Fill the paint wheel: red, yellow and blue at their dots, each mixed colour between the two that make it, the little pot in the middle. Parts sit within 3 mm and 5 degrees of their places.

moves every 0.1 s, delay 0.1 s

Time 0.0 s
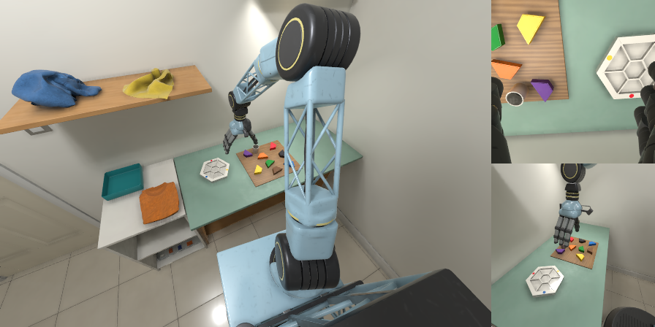C549 R491662427500600500405500470152t500408676i530590678m500590678r470590678e530523343

hold
Ri500503499r500503499
Ri500513494r500513494
Ri500520490r500520490
Ri500528482r500528482
Ri500522485r500522485
Ri500515489r500515489
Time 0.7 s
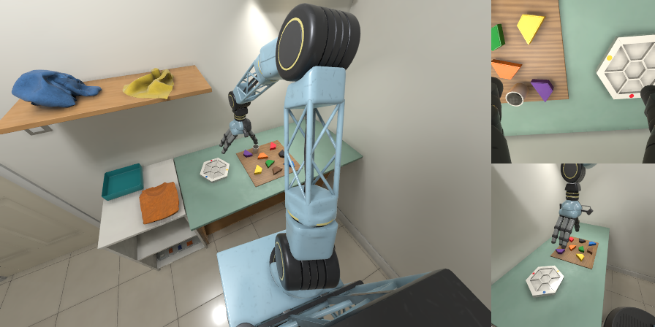C549 R491662427500600500405500470152t500407676i530614666m500590678r470614666e530523343

Ri500507494r500507494
hold
Ri500501499r500501499
hold
R500499500i500503497r500503497
Ri500504496r500504496e501504497
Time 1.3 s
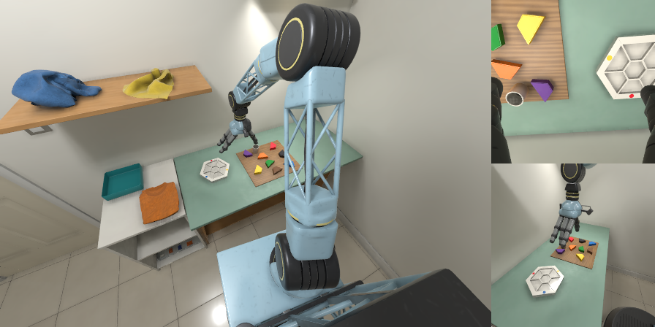C549 R491662427500600500405500470152t500407676i530622660m500590678r470622660e530523343

Re501507495
Ri500503497r500503497e501509493
Re501509493
Re501511492
Ri500503497r500503497e501513491
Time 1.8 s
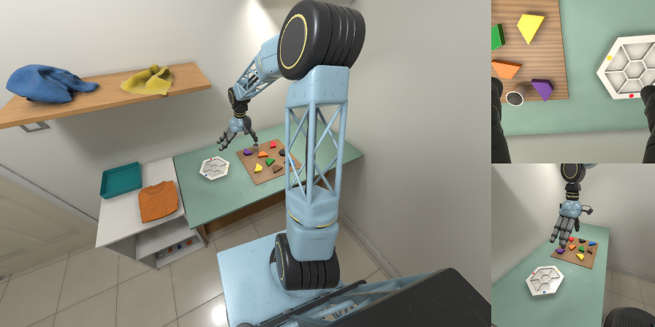C549 R491656427500600500405500470152t500407676i530620661m500590678r470620661e531522340

R500499500e502514490
Ri500503497r500503497e502515490
Ri500503497r500503497e502516490
Ri500503497r500503497e501517490
Ri500503497r500503497e501517490
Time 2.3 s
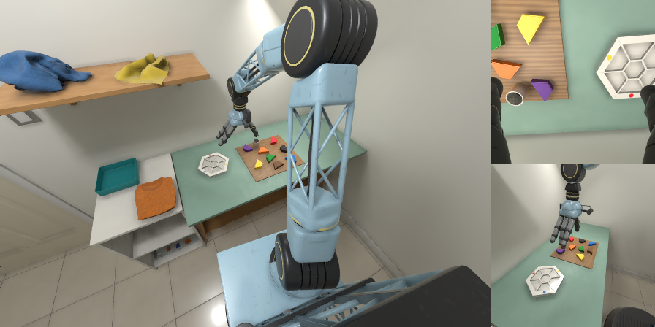C549 R491647427500600500405500470152t500407676i530618663m500590678r470618663e532519336

Ri500503497r500503497e501517491
Re501517492
Ri500505496r500505496e501517492
Re501517492
Re501518492
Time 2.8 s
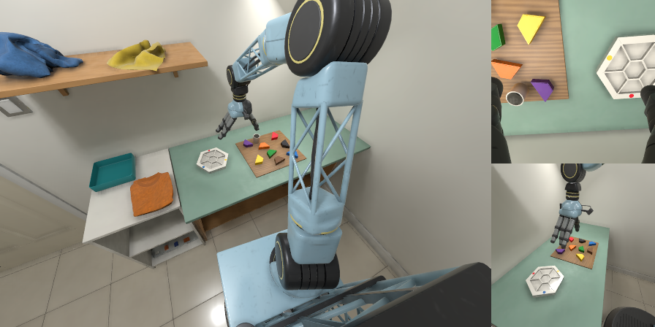C549 R491635427500600501405500470152t500407676i530616664m500590678r470616664e532516331

R500501500i500505496r500505496e500516493
Ri500504496r500504496e500513495
Re500510496
Ri500504496r500504496e500509497
Ri500503497r500503497
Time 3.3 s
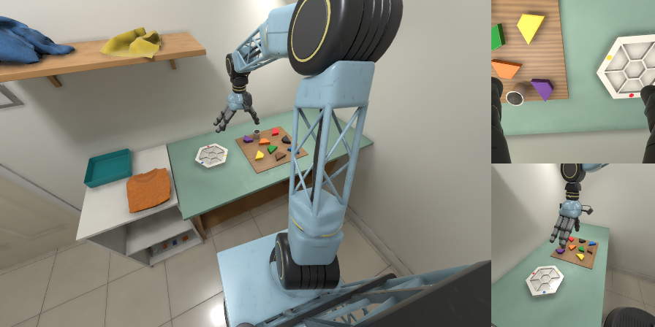C549 R491626427500600501405500470152t500407676i530621660m500590678r470621660e532514328

R500501500
Re500502500
Ri500503497r500503497
hold
Ri500503497r500503497
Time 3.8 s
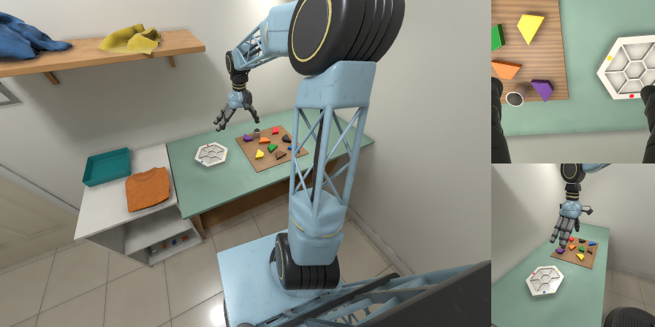C549 R491624427500600500405500470152t500407676i530620662m500590678r470620662e532514327

Ri500503497r500503497
R501502500500501500500t500502500i500506495m500498500r500506495
R504505499500503500500t500506500m500494500
R510512499500506500500t500509500m500491500
R518522498500512501500t500510500m500490500
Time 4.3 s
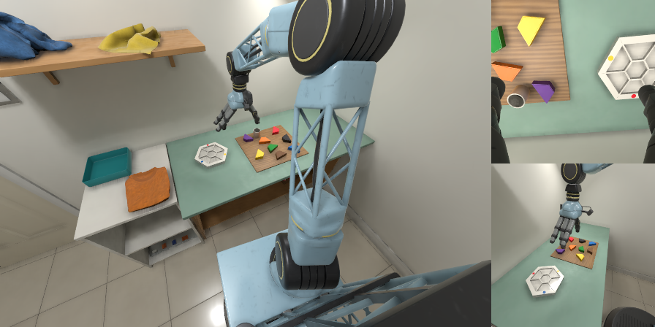C549 R492626427500600500404500473151t500411676i530623659m500586679r470623659e532514327

R526532497499516501500t500510499m500490499
R533540497500518502500t500509499m500490499
R536544497500518502500t500507500m500490500
R537545496500518501500t500506500m500489500
R535544496500518501500t500506500m500489500
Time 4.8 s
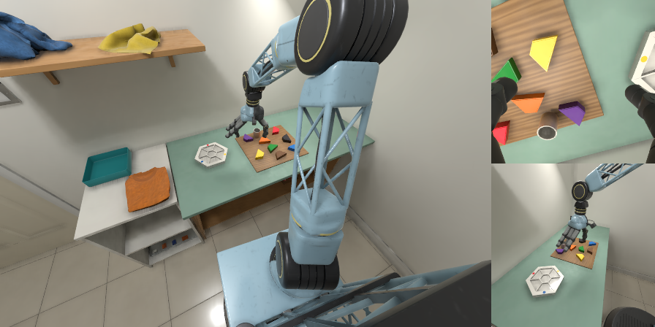C549 R509646426497600500400497505120t500425676i530624657m500568678r470624657e536516331

R530541497500516501500t500507500m500488500
R525535498501513501500t500508500m500489500
R516528498501509500500t500508499m500488500
R511522498500506500500t500509500m500488500
R505516499t500509500m500488500
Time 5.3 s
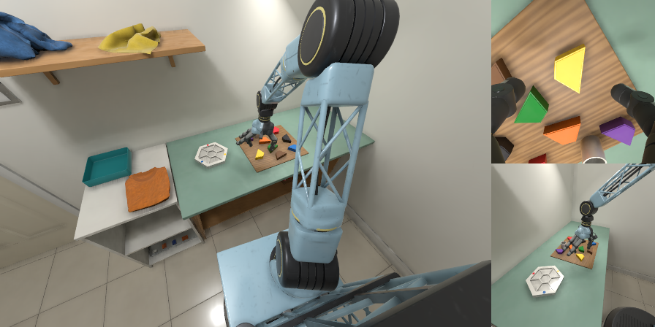C549 R519663425496600501403496525095t500435676i530624657m500553678r470624657e539519336

R502510500t500509500m500488500
R500504500t500509500m500495500
Rt500510500m500495500
Rt500509500m500496500
Rt500510500
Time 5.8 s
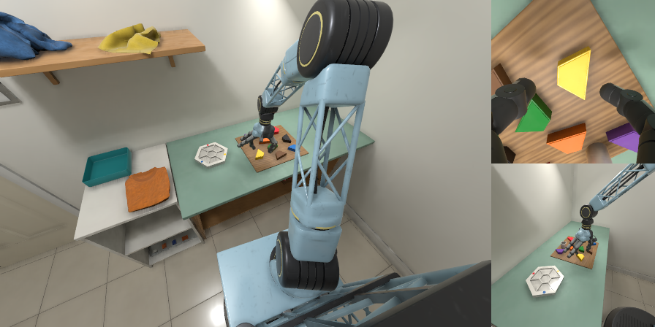C549 R520666424496600501404496526069t500448676i530624657m500540678r470624657e539520339

Rt500511500
Rt500503499m500494499
Rt500513498i500497502m500479495r500497502
Rt500502500i500500499m500501500r500500499
Ri500501499m500504501r500501499
